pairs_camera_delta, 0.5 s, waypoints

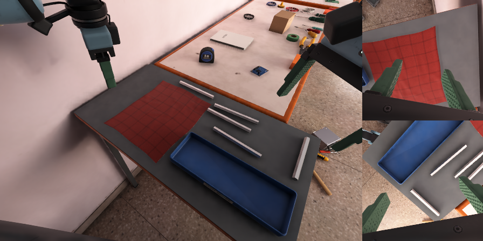R 215 -12 276, -15 62 77, -37 -75 54, 110. L -186 -117 421, -7 64 77, -46 -70 54, 63. Base. Head 8 50. Camera 442, 0 -64 -77

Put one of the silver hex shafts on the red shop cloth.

R: position x=-13 y=+10 z=+62 rotation rx=-2.2 ry=+20.8 rz=+33.6 | L: position x=-44 y=+29 z=+35 rotation rx=-1.2 ry=+21.0 rz=+28.8 grip=-19
